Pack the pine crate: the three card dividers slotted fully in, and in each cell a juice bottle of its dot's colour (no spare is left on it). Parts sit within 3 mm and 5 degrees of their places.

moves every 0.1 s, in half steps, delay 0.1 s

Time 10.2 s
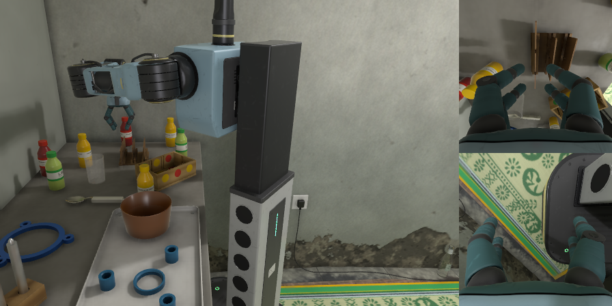C522 R540728545520597486443500418112t519434631i519566631m481566631r481434631e540599552 L392601569500600499598500518032t519524631i519476631m481476631r481524631e396542493

L500536500
hold
L501504498
hold
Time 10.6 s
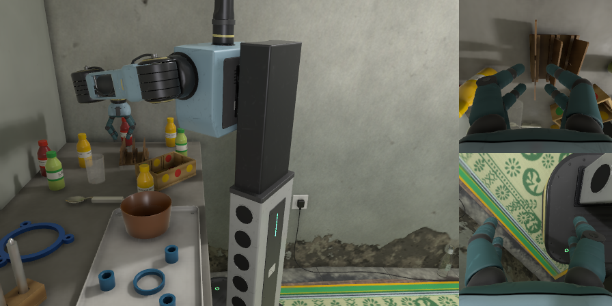C522 R540728545520597486443500418112t519434631i519566631m481566631r481434631e540599552 L392609569500600500598500518032t519524631i519476631m481476631r481524631e398546493

hold
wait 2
L501514496t500495500i500505500m500505500r500496500
L501530496
L501542496t500495500r500496500
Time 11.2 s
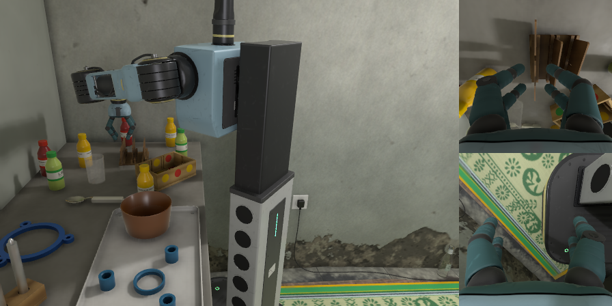C522 R540728545520597486443500418112t519434631i519566631m481566631r481434631e540599552 L392610569500600500598500518030t519523631i519477631m481477631r481523631e398546493

L501542498t500495500i500504500m500504500r500496500
L503534499t500495500i500504500m500504500r500496500
L503522499t500495500i500504500m500504500r500496500
L503510499502500501500t500495500i500504500m500504500r500496500
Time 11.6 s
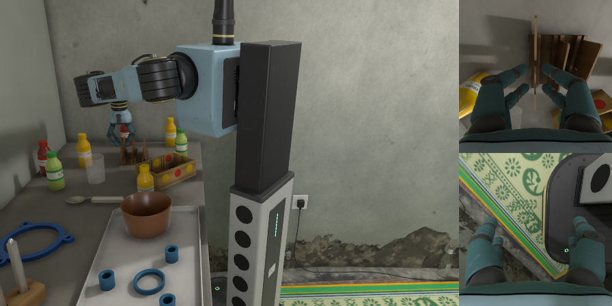C522 R540728545520597486443500418112t519434631i519566631m481566631r481434631e540599552 L392617569500600499598500518016t519515631i519483631m481483631r481518631e399549494

Lt500495500i500504500m500504500r500496500
Lt500495500i500504500m500504500r500496500
Lt500495500i500504500m500504500r500496500
Lt500495500i500504500m500504500r500496500
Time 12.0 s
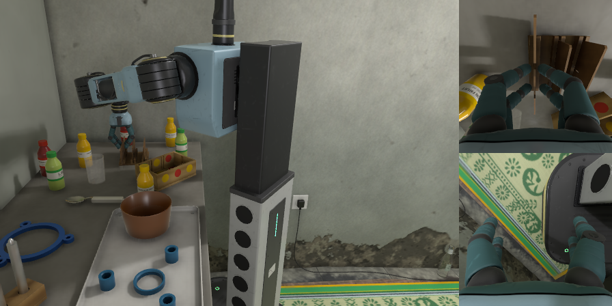C522 R540728545520597486443500418112t519434631i519566631m481566631r481434631e540599552 L392618569500600500598500518007t519510631i519487631m481487631r481514631e399550494

Lt500495500i500504500m500504500r500496500
Li500504500m500504500r500498500
L501496498t500496498i500506498m500506498r500495498
L501478498t500492495i500513494m500512494r500489495
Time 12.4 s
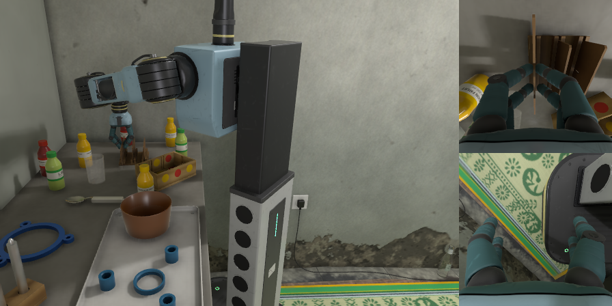C522 R540728545520597486443500418112t519434631i519566631m481566631r481434631e540599552 L392618569500600500598500518000t519506632i519490631m481490631r481510631e399550494

L501456496t500488492i500518490m500517490r500483491
L510424491m500515492r500486493
L519404482500502500500t500489494
L539396467500510500500
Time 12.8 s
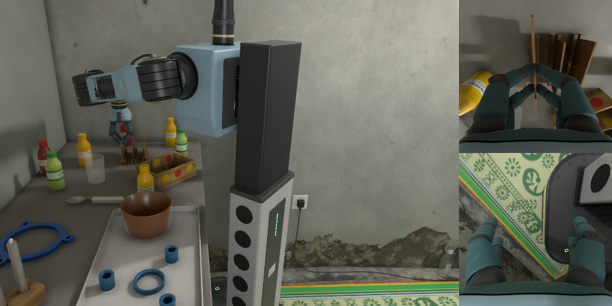C522 R540728545520597486443500418112t519434631i519566631m481566631r481434631e540599552 L393612569500600500598500518000t519505630i519492630m481493630r481507629e397547493

L558398453500522500500
L572410443498532499500
L579420435498540499500
L585432431498544499500
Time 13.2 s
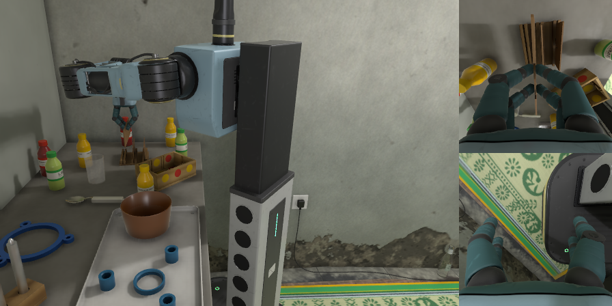C522 R540728545520597486443500418112t519434631i519566631m481566631r481434631e540599552 L402594561499600501600500505000t519505630i519492630m481493630r481507629e391539484

L588442428498546499500
L592452427498546499500
L596462424496546499500
L598478423496546499500
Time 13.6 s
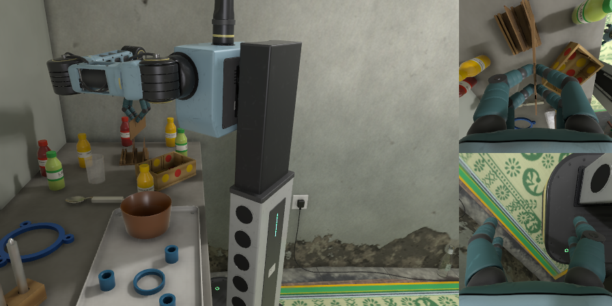C522 R540728545520597486443500418112t519434631i519566631m481566631r481434631e540599552 L417584550499600501598501479000t519505630i519492630m481493630r481507629e389535478

L598494423498546499500
L595522426499546497500
L588546432499546497500
L571574445499544497500
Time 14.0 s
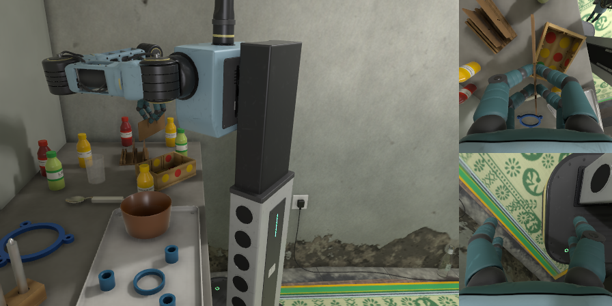C522 R540728545520597486443500418112t519434631i519566631m481566631r481434631e540599552 L433584537499600501589501454000t519505630i519492630m481493630r481507629e388537476

L551590459498538499500
L530586475498528499500
L516570485498516499500
L506542494
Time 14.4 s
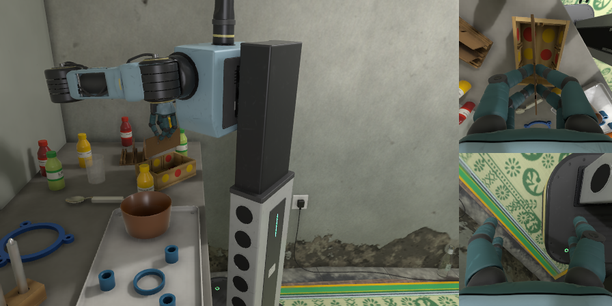C522 R540728545520597486443500418112t519434631i519566631m481566631r481434631e540599552 L441597531499600500578501437000t519505630i519492630m481493630r481507629e389542476

L503520497501502498500
hold
hold
hold
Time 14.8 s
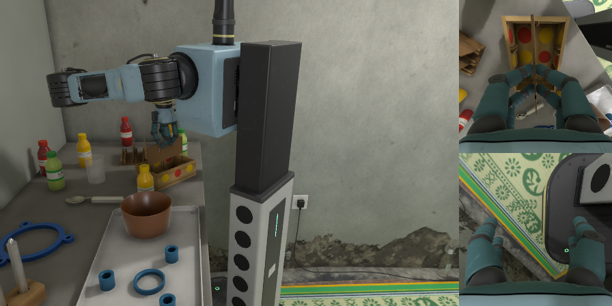C522 R540728545520597486443500418112t519434631i519566631m481566631r481434631e540599552 L442602531500600500576500435000t519505630i519492630m481493630r481507629e389545476

hold
hold
L501512498500504500500
L501526498500508500500
L501536496500508500500
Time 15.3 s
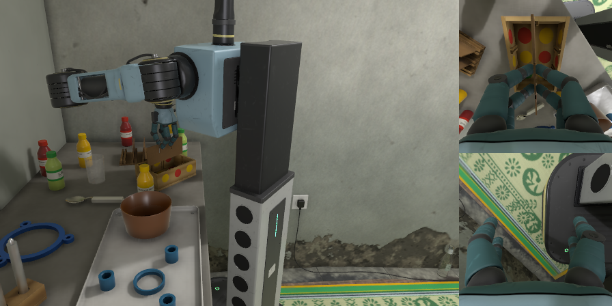C522 R540728545520597486443500418112t519434631i519566631m481566631r481434631e540599552 L442603531500600500575500434000t519505630i519492630m481493630r481507629e389545476

L503538497
L501546496
L501554498
L501558498
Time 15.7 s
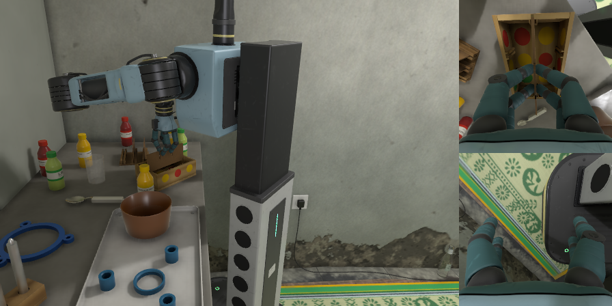C522 R540728545520597486443500418112t519434631i519566631m481566631r481434631e540599552 L442611530500600500573500432000t519505630i519492630m481493630r481507629e390549475

L501552498
L503542497
L501530496
hold
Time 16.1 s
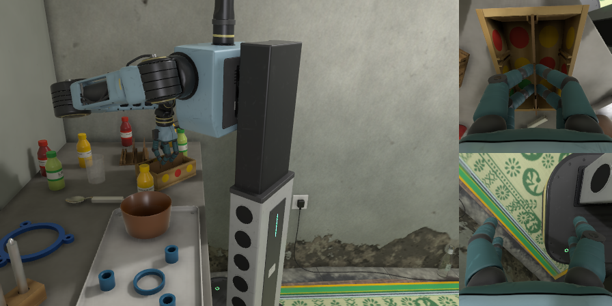C522 R540728545520597486443500418112t519434631i519566631m481566631r481434631e540599552 L442618530500600500573500432000t519505630i519492630m481493630r481507629e390552475

L501508498t500490496m500513494
hold
hold
L501510498
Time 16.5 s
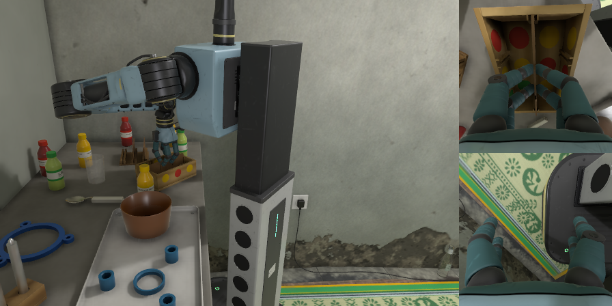C522 R540728545520597486443500418112t519434631i519566631m481566631r481434631e540599552 L442619530500600500573500432000t519505630i519492630m481493630r481507629e390552475

L501512498t500488494i500518490m500514492r500485492
Lm500515492
hold
Li500518491m500517491r500485492
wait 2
L501506498t500494497i500509496m500509496r500492496
L501500498500498500500t500499500i500500499m500499500r500499500
Lt500502500i500498500m500498500r500502500
L498496499t500504500i500496500m500496500r500504500
L500480500t500513500i500490500m500490500r500512500
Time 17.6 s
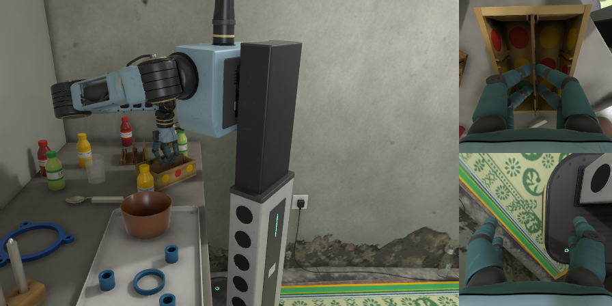C522 R540728545520597486443500418112t519434631i519566631m481566631r481434631e540599552 L442619530500600500574500433002t519507630i519489630m481490630r481508629e390552475

L498456499500498500500t500520501i500483501m500483501r500518502
L494426506500490500500t500514501i500489501m500488501r500513502
L484408514500480500500m500493501
L470408530500468500500
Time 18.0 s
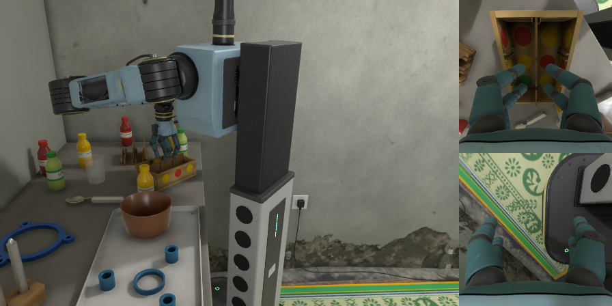C522 R540728545520597486443500418112t519434631i519566631m481566631r481434631e540599552 L441611531500600501576500435031t519524631i519477631m481477630r481522631e390550475

L456420546500460500500
L442442560499454502500
L432462569500454500500
L428480574500454500500
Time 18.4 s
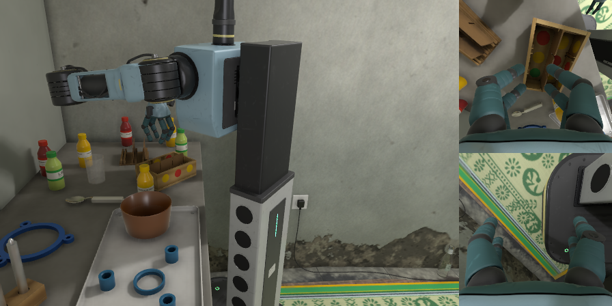C522 R540728545520597486443500418112t519434631i519566631m481566631r481434631e540599552 L434598539500600500589500454032t519524631i519476631m481476631r481523631e389544476

L426494575500454500500
L426504575499454502500
L427512573501454503500
L428520574501454503500
